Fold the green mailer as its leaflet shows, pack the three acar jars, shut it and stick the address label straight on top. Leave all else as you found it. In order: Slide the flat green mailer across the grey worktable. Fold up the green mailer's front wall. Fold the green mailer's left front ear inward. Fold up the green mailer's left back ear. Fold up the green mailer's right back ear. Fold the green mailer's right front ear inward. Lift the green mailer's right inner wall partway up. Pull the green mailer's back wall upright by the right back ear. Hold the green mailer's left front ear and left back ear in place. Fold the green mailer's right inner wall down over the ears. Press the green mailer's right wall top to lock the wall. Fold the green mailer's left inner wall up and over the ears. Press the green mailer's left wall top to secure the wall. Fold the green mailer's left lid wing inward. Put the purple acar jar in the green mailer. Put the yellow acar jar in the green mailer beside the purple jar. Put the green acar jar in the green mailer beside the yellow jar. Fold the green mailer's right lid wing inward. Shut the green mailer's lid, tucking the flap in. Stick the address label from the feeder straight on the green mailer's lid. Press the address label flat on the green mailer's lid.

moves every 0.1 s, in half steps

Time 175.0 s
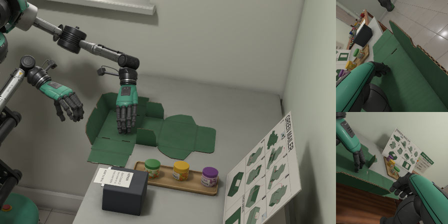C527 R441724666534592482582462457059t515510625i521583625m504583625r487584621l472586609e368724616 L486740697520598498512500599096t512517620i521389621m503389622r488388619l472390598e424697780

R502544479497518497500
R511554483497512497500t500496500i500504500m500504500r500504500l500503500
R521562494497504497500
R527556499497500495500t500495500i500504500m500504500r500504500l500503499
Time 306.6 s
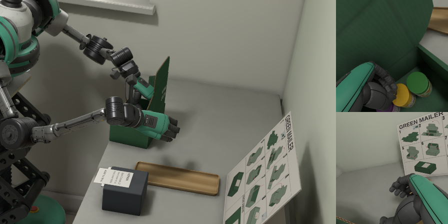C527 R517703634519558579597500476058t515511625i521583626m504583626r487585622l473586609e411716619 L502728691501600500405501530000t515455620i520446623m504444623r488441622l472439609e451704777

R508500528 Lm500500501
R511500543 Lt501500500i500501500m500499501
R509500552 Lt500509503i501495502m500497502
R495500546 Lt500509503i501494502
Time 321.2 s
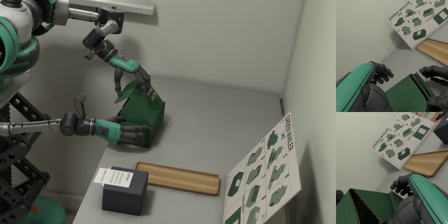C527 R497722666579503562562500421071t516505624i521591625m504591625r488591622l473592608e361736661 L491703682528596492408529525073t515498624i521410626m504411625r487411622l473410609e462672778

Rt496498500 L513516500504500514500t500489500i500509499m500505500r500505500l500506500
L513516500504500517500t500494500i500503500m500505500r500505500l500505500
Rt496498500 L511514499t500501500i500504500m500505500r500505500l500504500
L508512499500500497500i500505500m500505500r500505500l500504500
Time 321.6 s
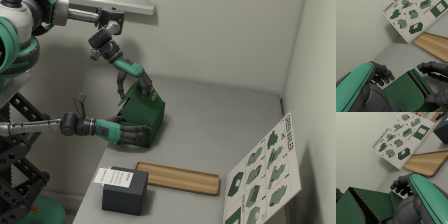C527 R497722666579503562562500421073t516503624i521591625m504591625r488591622l473592608e361736661 L492706683518598495405519526061t516494624i521418626m504417625r487417621l473417609e462673777

L506510500499500492500m500505500r500505500
Lt499492501i500501500m500500499r500505500l500503500
Rt496500499 Lt499488501i500501500m500499500
Rt495500499 Lt499488500i500501500m500500499r500503500l500502500
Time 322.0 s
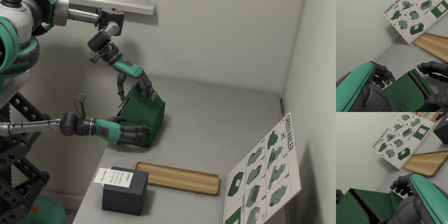C527 R497722666579503562562500421074t516502624i521591625m504591625r488591622l473592608e361736661 L493707682522597495406522526056t516492625i521422625m504420625r487423621l473421609e462674777

Lm500501500
Lt500493499i500503499m500503500r500502500l500502500
Lt500494499i500505499m500503500r500503500l500503500
R498506499t495499500 Lt500493500i500506500m500503500r500504500l500503500
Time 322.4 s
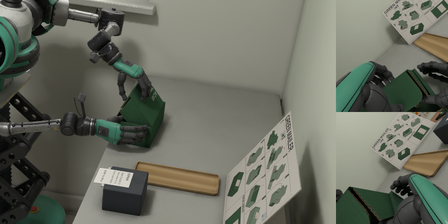C527 R497722666579503562562501421074t516503624i521591625m504591625r488591622l473592608e361736661 L493707682522597495406523526050t515488624i521423625m504422625r487425622l472424609e462674777

R492500494 Lr500501500l500503500
R484492484500498497500 Lt500492500m500502500r500501500
R472490468
R462492452
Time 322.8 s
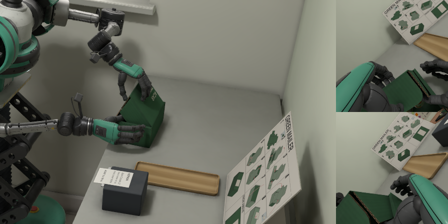C527 R494721663578502562562500422074t512502624i521591625m504591625r488591622l473592608e358736657 L493707682522597494406523526048t516487625i521424626m504424625r487426622l472426609e462674778

R460496448t499500500
R465496452t501500500 L500504500498500499500r500501500
R481498470500500500500 L493512502496500489500
R493500489t503501500 L486522504495500478500
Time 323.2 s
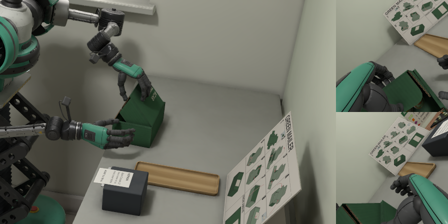C527 R487720654578502562562500422075t512502624i521591625m504591625r488591622l473592608e351733647 L493707682525597493407526526048t515486625i521424626m504424625r487426622l472426609e462674778

L482530506494500474500i500504499e495514512
Rt502500500 L482534506494500474500r500501500
Rt501500500 L482534506494500476500
L482534506494500479500t500495500i500503500
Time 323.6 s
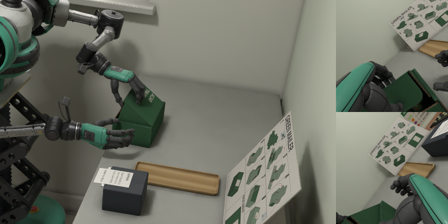C527 R486720654578502562562500422074t514502624i521591625m504591625r488591622l473592608e350733647 L489712683542590489413544524046t515486625i521425625m504424625r487427622l472427609e461678780

L484528507t500499500i500501500
L484524507t500501500i500499500m500499500r500499500
L485522508498498493500t500501500i500499500m500499500r500498500l500498500
L485524511496498483500r500499500l500499500
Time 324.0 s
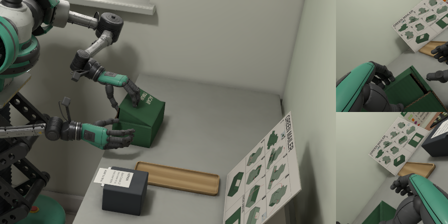C527 R487720654578502562562500422074t515503624i521591625m504591625r488591622l473592608e350733647 L486716684549586486417551523050t516487625i521422625m504422625r487425622l472426609e460681781

L484530516497500476500t500502500i499500500m500499500r500499500l500498500e495516503
L487538515495500475500t499507500i500499500m500499500r500499500l500497500e495518503
L491546514497500479500t497519501i500492500m500492500r500489499l500488500
L492558512499498486500t495529501i500489500m500489500r500486499l500484499
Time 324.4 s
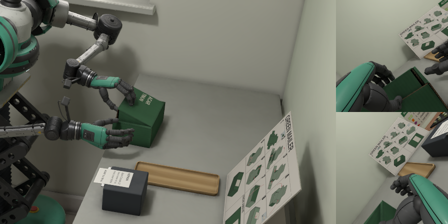C527 R486720654578502562562500422074t515503624i521591625m504591625r488591622l473592608e350733647 L483719686562576482427565520040t520472622i521417626m504417626r487419622l472420610e459684781

L495568509501498493500t493537500i500490499m500490499r500487499
L500576506t492547500i499494499m500494499r500495500
L507572504t491557500r500501500
L508504499502500501500t490563501i500505500m500506500r500507501l500503501
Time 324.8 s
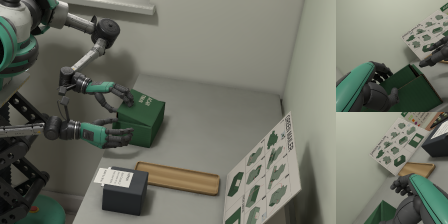C527 R486720654578502562562500422074t515503624i521591625m504591625r488591622l473592608e350733647 L480723687567572479430570518035t520455616i521405624m504405625r487407621l472408608e457688781

L510500498502500501500t490569502i500508501m500508501r500509501l500501500
Lt498518498i500508501m500508501r500508500l500501500
Lt503484503r500502500l500502500
Lt504477503m500503500
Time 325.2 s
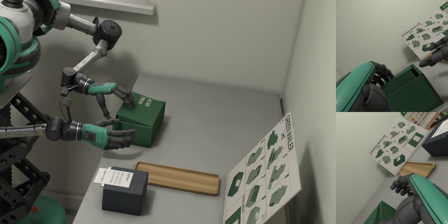C527 R487720654578502562562500422074t515503624i521591625m504591625r488591622l473592608e351733647 L482723687566572480430569518079t512508623i521414625m504413625r487415622l472411609e458689781

Lt503484501i500502500r500499500
Li500501500m500502500
Lt501500500i500498500m500499500r500496500l500498500
R500502500 L500506500t500505500i500493500m500494500r500493500l501497500
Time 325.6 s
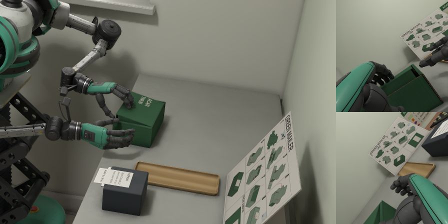C527 R487720654578502562562500422074t515503624i521591625m504591625r488591622l473592608e350733647 L481723687566572480430569518063t515493624i521414625m504414625r487414622l472411609e457688781

L499512502502500501500t500501500i500498500m500498500r500499500l500499500
L499516502t500503500i500497500m500496500r500498500l500497499e500500497
L499518502502498504500t500501500i501500500l500498499
L500518503502498504500
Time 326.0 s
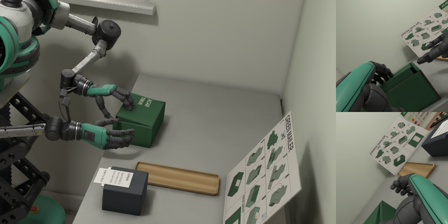C527 R487720654578502562562500422074t515503624i521591625m504591625r488591622l473592608e350733647 L481726687566573481429568519073t515496624i521409625m504408625r487410622l473409608e457689781

L500520503503500503500i500501500
L502518501
L500516500502500501500i499502500m499501500l500499500
L500510500m499502500
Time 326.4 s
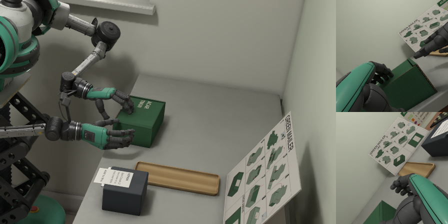C527 R487720654578502562562500422074t515503624i521591625m504591625r488591622l473592608e350733647 L481729687565574482429567520073t515496624i521409625m504408625r487409622l473408608e457690781

hold
Lm500503500
Li500503500
Lm500504500
R498488490 L496490502
R497470476 L489470504m500505500e506486502
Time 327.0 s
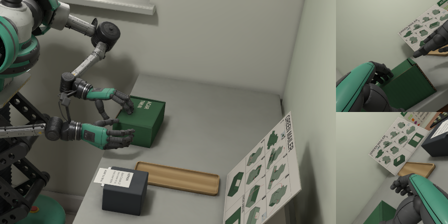C527 R486720653578502562562500422074t515503624i521591625m504591625r488591622l473592608e350733647 L481729687565574482429567520072t515496624i521410625m504409625r487409622l473407608e457690781

R495462469 L492454506m500503500e506478508
R495466472 L498450509i500499500m500499500e505476512
R496478483 L507450514e502474520
R498490493 L514448517e502472525
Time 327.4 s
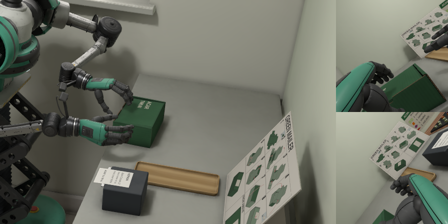C527 R485713648578502562562500422074t515503624i521591625m504591625r488591622l473592608e350732642 L480719689565574482428567520071t515496624i521410625m504411625r487409622l473407608e458686783

L512460513
hold
L502496501
hold
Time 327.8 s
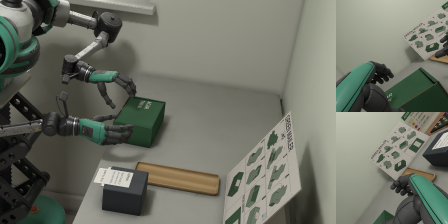C527 R485713648578502562562500422074t515503624i521591625m504591625r488591622l473592608e350732642 L482714691564574482428567520071t515496624i521410625m504410625r487409622l473407608e458683786

hold
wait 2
R498500499 L502500501
hold
hold
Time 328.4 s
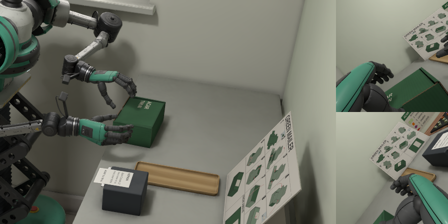C527 R485713648578502562562500422074t515503624i521591625m504591625r488591622l473592608e350732642 L482714691565574482428567520071t515496624i521410625m504410625r487409622l473407608e458683786

R500500500
B498500494
B495501480
L497500500 B491503462
B487504446
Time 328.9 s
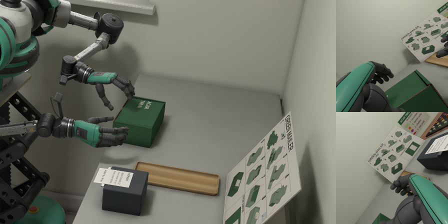C527 R480713642581502558558500419074t515503624i521591625m504591625r488591622l473592608e345732644 L479715686563574479429567523071t515496624i521410625m504410625r487409622l473407608e460683782

B484505436
B483505432
B484505434
B486504441
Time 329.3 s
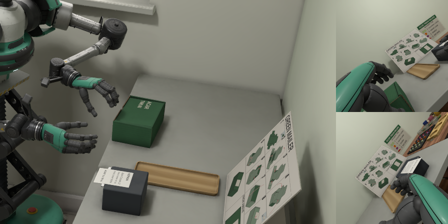C527 R458713626591502542542500409074t515503624i521591625m504591625r488591622l473592608e326732652 L465714669559574467435567536071t515496624i521410625m504410625r487409622l473407608e465683767

B489504453
B493502470
hold
hold
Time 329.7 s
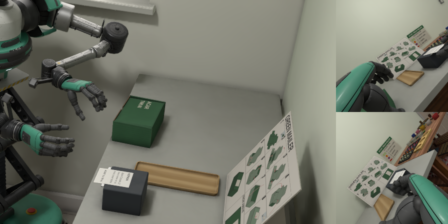C527 R446713619594502533533500406074t515503624i521591625m504591625r488591622l473592608e317732658 L458714662555574462439567542071t515496624i521410625m504410625r487409622l473407608e467683759

hold
hold
hold
R503496490486496504500t500501500i500499500m500499500r500499500l499500500
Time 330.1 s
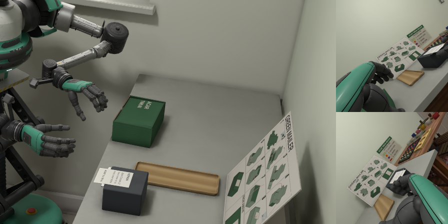C527 R447713619594502533533500406074t515503624i521591625m504591625r488591622l473592608e317732658 L458715662555574462439567542071t515496624i521410625m504410625r487409622l473407608e467683759

R508496478472494508500t500504500i500498500r500497500l500498501
R512496471465492510500t501514500i500493500m501496500
R512498471466492513500t500504500i500496500m500495500r500496500l500498500
R512494473466492513500t500504500i500497500m500497500
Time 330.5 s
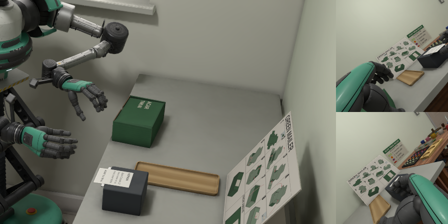C527 R449713614592516536539482410060t515512624i521586625m504587625r488588622l473589609e317729644 L458715661555574462439567542071t515496624i521410625m504410625r487409622l473407608e467683759

R511494475465492510500t500509499i500494500m500496500r500496500l500497500
R511496475465492510500t500499500i500499500m500500501
R512496473467492511500t500504500i500497500m500497500r500497500l500497500
R512496473466492513500t500496500i500499500m500497500r500498500
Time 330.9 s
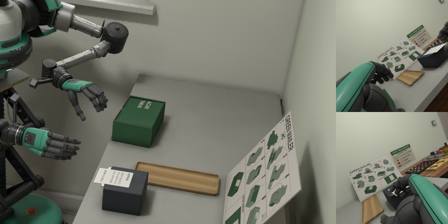C527 R451713609588532535546464419056t515514624i521583626m504585625r488584622l473585609e317722629 L458715662555574462439567542071t515496624i521410625m504410625r487409622l473407608e467683759

R512494476464492512500t500500501i500497500r500498500l500498500
R512496476465492510500t500501500i500499500m501500500r500497500l500498500
R512496476465492510500t500508499i500497500m500499500r500496500l500496500
R512496476467492511500t500502500i500497500m500495500l500497500
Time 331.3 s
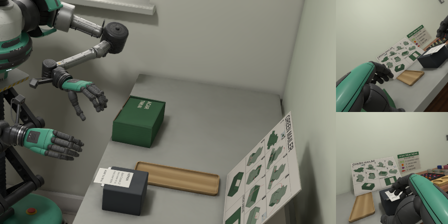C527 R454712603583547530554449432050t515516624i521580626m504583625r488580622l473582609e318713616 L458715662555574462439567542071t515496624i521410625m504410625r487409622l473407608e467683759

R512496476467492511500t500507499i500495499m500496499r500496500l500497500
R512496476465492510500t500499500i500498500m500499500r500498500
R512496476465492510500t500501500i500497500m500496500r500496500l500497500
R512496476466492513500
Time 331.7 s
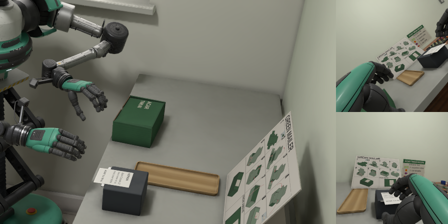C527 R456712598577560521561439450044t515519624i521576625m504578625r488577622l473579609e320703606 L458715662555574462439567542071t515496624i521410625m504410625r487409622l473407608e467683759

R512496476466494513500t500503500i500496500m500495500r500496500l500496500
R511496478465492510500t500502500i500499500m500500501
R512498479465492510500t501509499i500495500m500499500r500497500l500496500
R514496478465492510500t500501500i500498500m500498500l500498500
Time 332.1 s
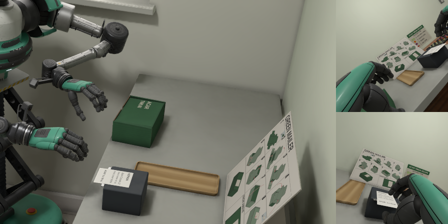C527 R458712593571570509569434469036t515523624i521573625m504575625r488572622l473574609e324692599 L458715662555574462439567542071t515496624i521410625m504410625r487409622l473407608e467683759

R514496478467492511500t500502500r500497500l500497500
R511496478467492511500t500511498i500494499m500495499r500497500
R510496479468492510500t500501500i500497500m500496500l500498500
R506498487479496506500t500505499i500496499
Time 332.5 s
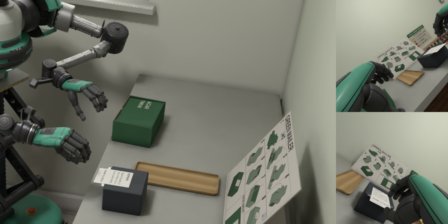C527 R461712588565576495575435489024t516530623i521567625m504570625r488569622l473571609e328684595 L458715662555574462439567542071t515496624i521410625m504410625r487409622l473407608e467683759

R502498494492498504500t501514496i500492498m500495499
Rt500499500i500500501m499500500
Rt499492502i500504501m500500501
R500502503500500497500
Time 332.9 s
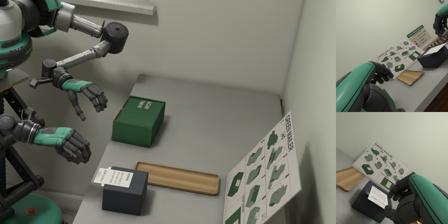C527 R461712587564577493576436492022t515531623i521566625m504568625r488569622l473571609e328682595 L458715662555574462439567542071t515496624i521410625m504410625r487409622l473407608e467683759

R505512504499500486500
R508526506496500473500l500499500
R506536502497500466500
R507536498497502466500
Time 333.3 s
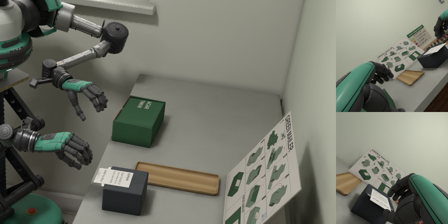C527 R463716588575566492565425493028t515526624i521568625m504568626r488569622l473570609e328698601 L458715662555574462439567542071t515496624i521410625m504410625r487409622l473407608e467683759

R508534499497502466500i500499500
R512534502496502468500t500501500m500499499r500499500l500499500
R520530501496500473500t501504499m500498499
R528520500497500482500t500502500i500499500m500498500r500498500l500498500
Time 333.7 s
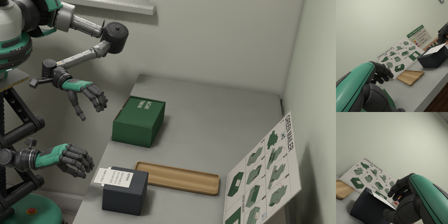C527 R466722587587548490547412495025t515527624i521567625m504567625r488568622l473569609e332716614 L458715662555574462439567542071t515496624i521410625m504410625r487409622l473407608e467683759

R541510498t500501500i500500501m499500500r500498500
R547506498500500497500t501505499i500497500m500499500
R533500499t501500500i500499500
R513500500t500505499i500497499m500498500
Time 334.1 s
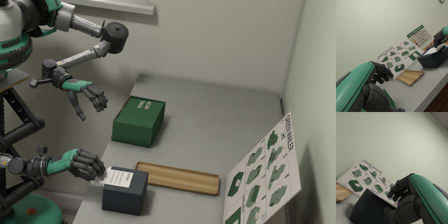C527 R474723587589544490544410496020t516530623i521565625m504566625r488566622l473568609e341719615 L458715662555574462439567542071t515496624i521410625m504410625r487409622l473407608e467683759

Rt499498501i500499500m500499500
Rt499499501i500498500m500498500r500497500l500497500
Ri500501500m500499500r500496500l500496500
Rt501506499i500497500m500498500
